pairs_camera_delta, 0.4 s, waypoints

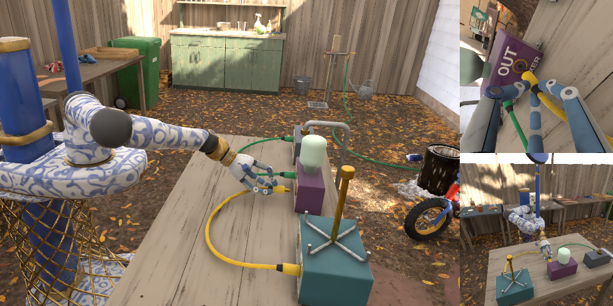R 127 109 1055, 80 58 13, -57 69 44, 15, tips 0 -20 147, 13 4 148, -12 4 147. Base. Camera 607, 3 -90 -44

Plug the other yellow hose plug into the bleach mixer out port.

position x=+15 y=+0 z=-1 rotation rx=-0.6 ry=+1.7 rz=-0.9 grip=-15 thumb thumb_x=+0 thumb_y=+4 thumb_z=-2 index index_x=-17 index_y=-4 index_z=-8 middle middle_x=+17 middle_y=-6 middle_z=-9 | base forward=+0 left=+0 turn_left=+0.0
